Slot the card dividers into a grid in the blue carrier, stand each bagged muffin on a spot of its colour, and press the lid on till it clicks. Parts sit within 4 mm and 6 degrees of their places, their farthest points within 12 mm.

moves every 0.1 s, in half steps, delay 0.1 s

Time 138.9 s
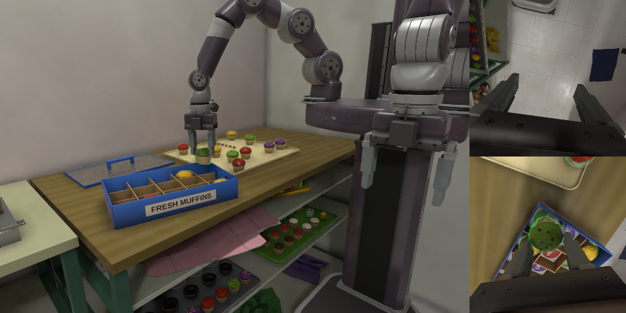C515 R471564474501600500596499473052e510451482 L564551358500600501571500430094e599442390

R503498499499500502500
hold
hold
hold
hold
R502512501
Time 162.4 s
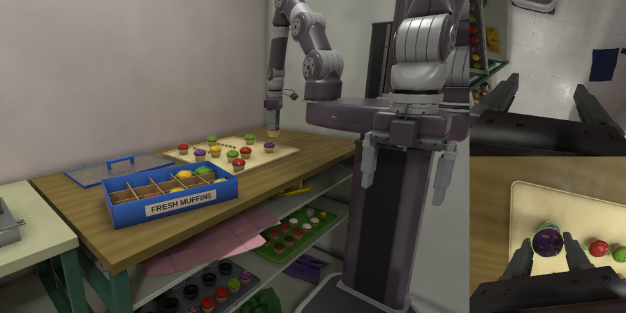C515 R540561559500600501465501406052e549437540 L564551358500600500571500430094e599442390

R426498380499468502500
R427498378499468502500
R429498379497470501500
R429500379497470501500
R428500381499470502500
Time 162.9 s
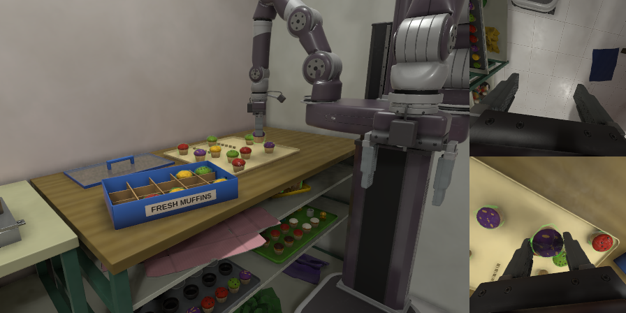C515 R521561528500600501492501400052e532435520 L564551358500600500571500430094e598441390

R428498381499468502500
R427498378497468501500
R429498379497470501500
R428498381497470501500
R429498382496468502500
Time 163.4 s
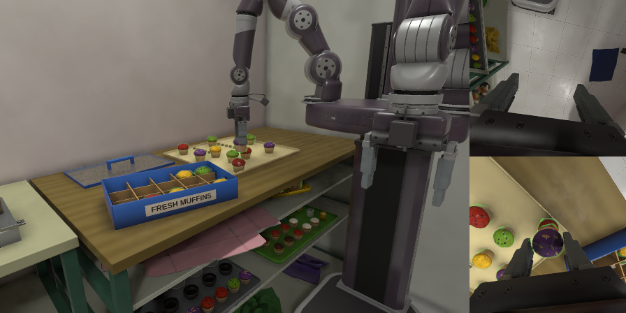C515 R501561497501600501519501402052e521437496 L564551357500600500571500430094e598441390

R433500387496470502500
R440502395497474501500
R448506412497478501500
R456510426497480501500
R468514448499486502500
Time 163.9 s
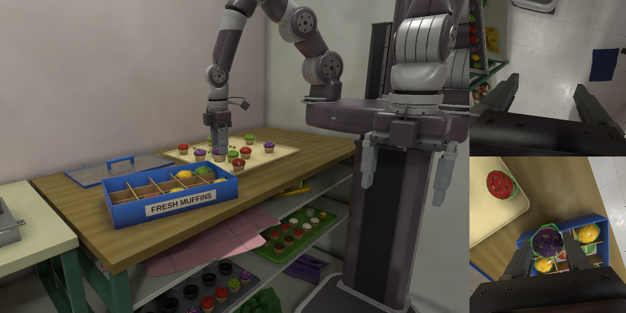C515 R484561470501600501543501410052e516443478 L564551357500600500571500430094e599441390

R480514464499490502500
R490508482
R499502495
hold
hold
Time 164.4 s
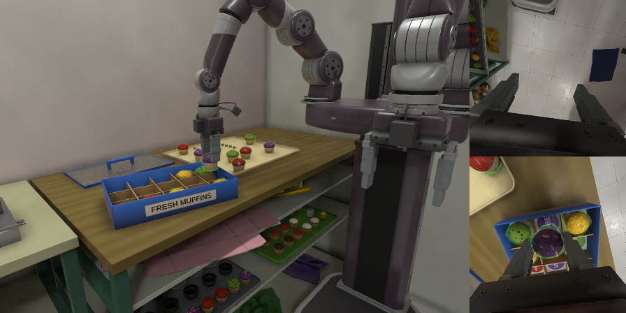C515 R479564461500600501550500413052e513448473 L564551357500600501571500430094e599441390

hold
hold
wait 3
R503516502
R505538503
R506552501
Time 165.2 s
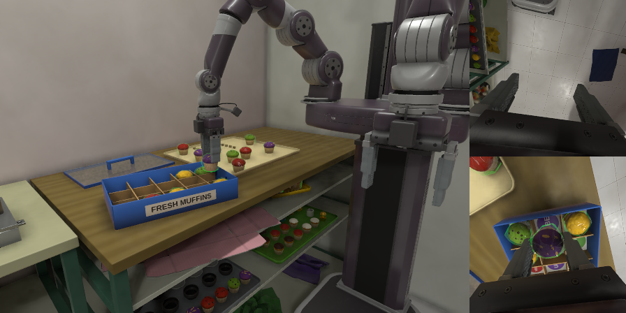C515 R479566462500600500550500413052e512449473 L564551358500600501571500430094e599441390

R504554500
R503544502
R503528502
R502512501
R503502499
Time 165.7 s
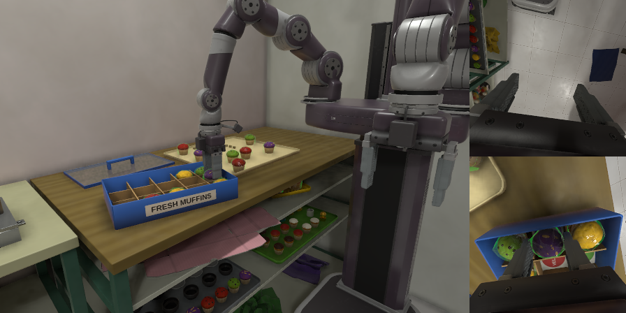C515 R479578462500600500550500413052e507458471 L564551357500600501571500430094e599441390

hold
hold
R502498501500500500504
hold
hold
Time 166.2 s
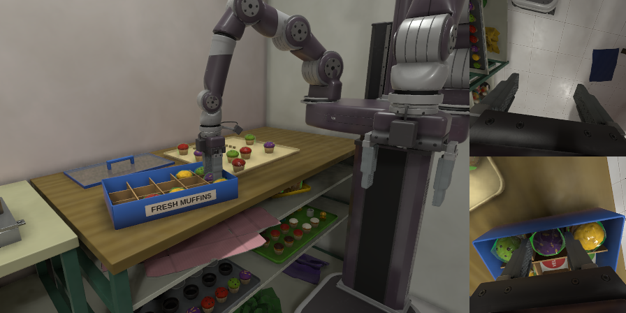C515 R479579462500600500550500413056e506458471 L564551357500600501571500430094e599441390

hold
R502476501
R503454502
R511438513500504500500
R521436531500508500500
R538454565500514500500
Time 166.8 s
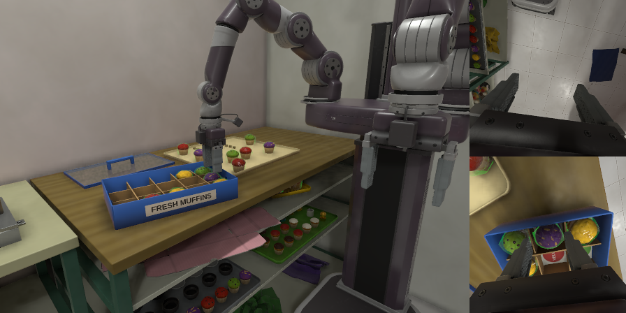C515 R480571463500600500549500413056e510452473 L564551357500600501571500430094e599441390

R556478597500520500500
R567496616500526500500
R569502622501528498500
R570502623501528498500
R571502621501526498500
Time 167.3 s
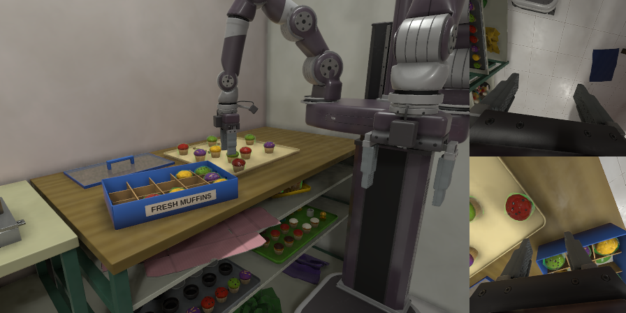C515 R494565487500600499532500405056e516442489 L564551358500600501571500430094e599441390

R573502622503526499500
R572504624503528499500
R572502624500528500500
R570502623500526500500e558504596 Le498500499
R569500622500526500500
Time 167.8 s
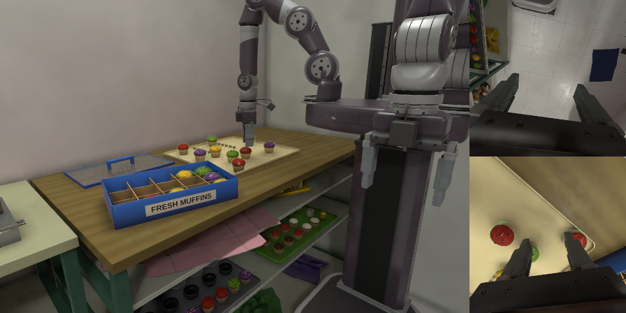C515 R512567519500600500508500400056e522441515 L564551358500600501571500430094e598442390

R570500620500528500500
R569502617500526500500
R565504612503524499500
R557504595503520499500
R547502576503518499500
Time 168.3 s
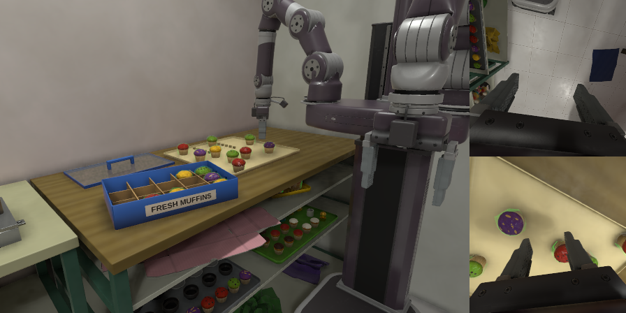C515 R529567549499600499484499401056e540443536 L564551358500600501571500430094e598442389

R535502559503514499500
R524502541501510498500
R515500521
hold
R502498501
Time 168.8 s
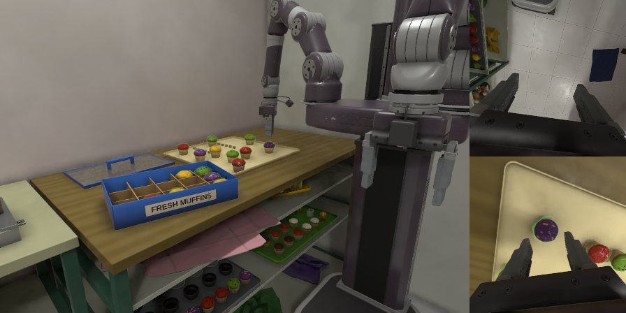C515 R537568563499600499474499404056e547445544 L564551358500600501571500430094e598442389

hold
R501502498501500498504
R503514499
R502528501
R502538501
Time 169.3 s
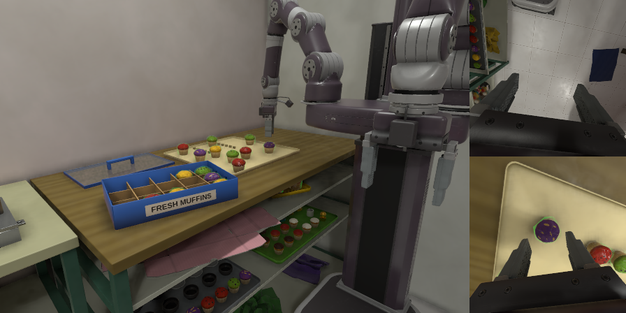C515 R537569563500600500474500404060e546446545 L564551358500600501571500430094e598442389

R502544501
R503540499
R503532499
R501518498
R501504498
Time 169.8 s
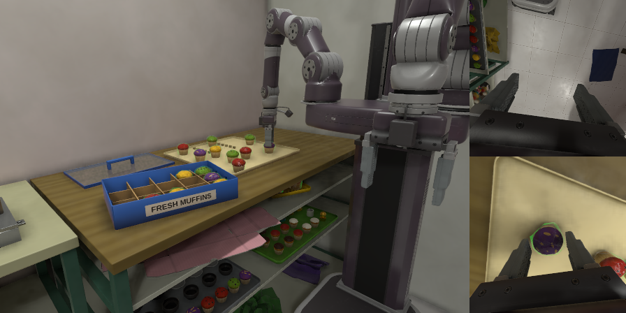C515 R537580564501600500474500404060e543455550 L564551358500600501571500430094e598442389

hold
hold
hold
hold
R503498499502500501497
hold
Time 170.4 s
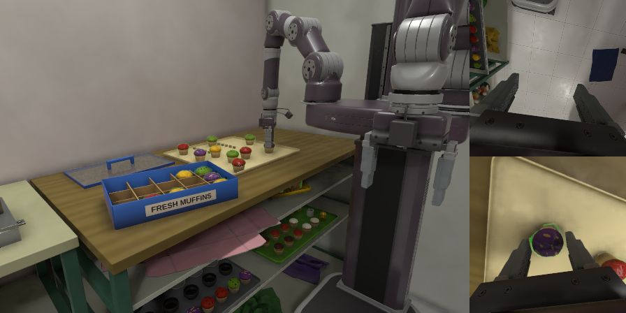C515 R537581564500600500474500404060e543456551 L564551358500600500571500430094e598442389

R503498499499500502497
hold
R500498500500500500497
hold
R501498498500500500497
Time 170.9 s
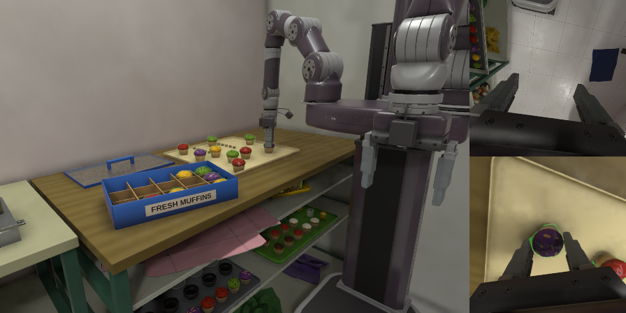C515 R537580564500600500474500404052e544455551 L564551358500600500571500430094e598442389

hold
hold
hold
R503478499
R503454499
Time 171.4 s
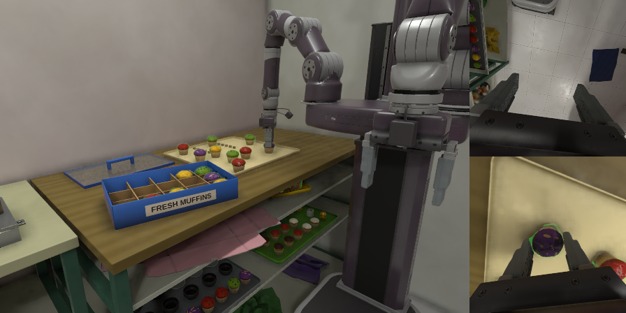C515 R537580563500600500474500404052e543455551 L564551358500600500571500430094e598442389

R501432498
R497420493
R478428468
R456448438
R437472412
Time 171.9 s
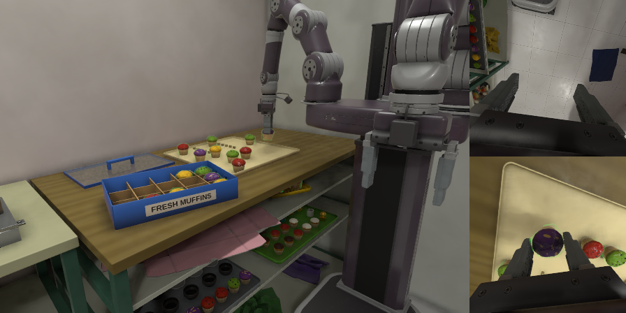C515 R534563559500600500473500404052e546442540 L565551358500600500571500430094e598442389

R425490396
R422498389
R421498388
R422498389
R422500389
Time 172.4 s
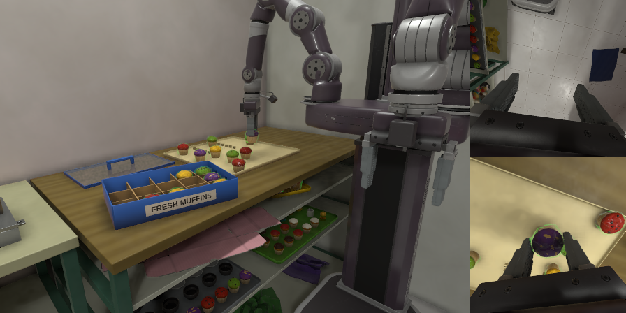C515 R514561532500600501473501404052e533438522 L564551358500600500571500430094e598441390

R421500388
R421498388
R421498388
R422500387
R422500389
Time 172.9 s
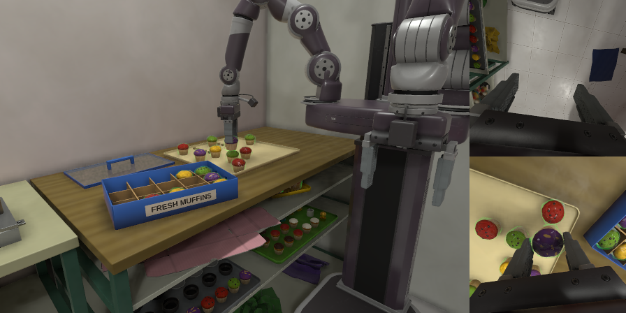C515 R493561504500600501473501404052e521440502 L564551358500600500571500430094e598441390

R421498388
R422498389
R422500387
R422500387
R422500389
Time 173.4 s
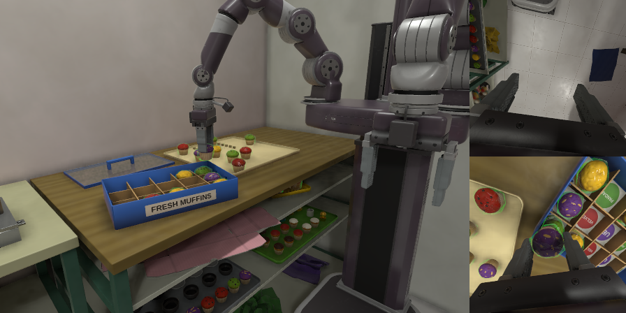C515 R472561475500600501473501404052e513447484 L564551358500600500571500430094e599441390

R425500396499498502500
R432502404
R442506418
R455512432
R468514452
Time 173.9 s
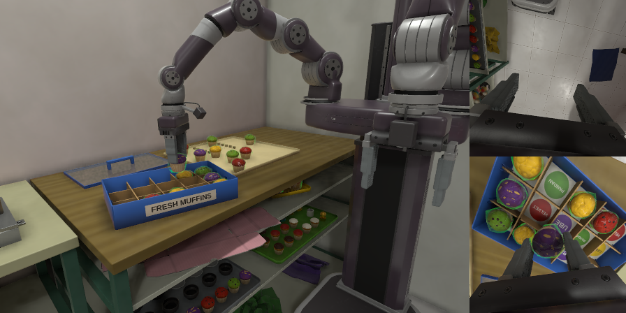C515 R454562451500600501474501403052e505461470 L564551357500600501571500430094e599441390

R478514468
R490510482
hold
hold
hold
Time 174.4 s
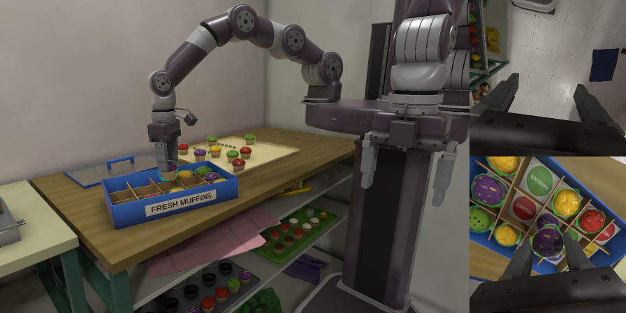C515 R449564445500600500474500403052e502468466 L564551358500600501571500430094e599441390

R502518501
R502538501
R502550501
R502550501
R503542502
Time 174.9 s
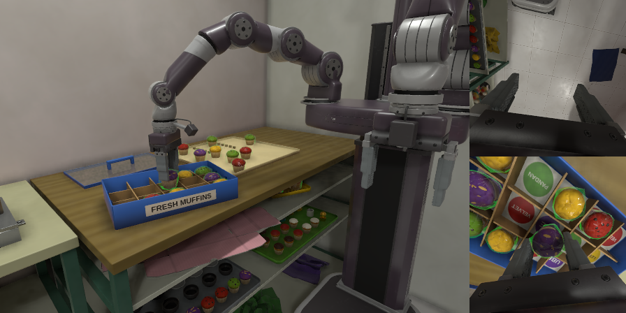C515 R449573445500600500474500403052e501473465 L564551357500600501571500430094e599441390

R504528500
R504514500
hold
hold
hold
R502498501500500500504
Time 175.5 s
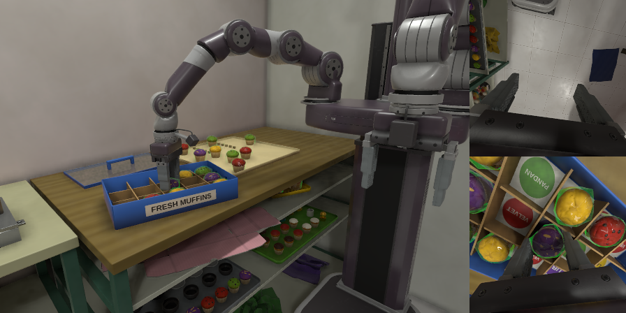C515 R449578445500600500474500403052e500478465 L564551358500600501571500430094e599441390

hold
hold
hold
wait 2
R502478501
R502458504
